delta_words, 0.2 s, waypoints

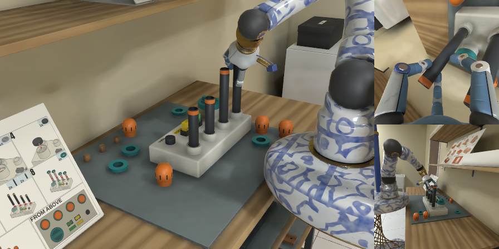R 151 383 1141, -2 69 72, -91 28 -30, 39, tips 0 -19 145, 34 19 147, -19 14 149. Base. Camera 1433, -1 45 89, 100 2 0

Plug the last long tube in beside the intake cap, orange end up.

R down 5 close 15t500504498i501500500m505493498 B500500500
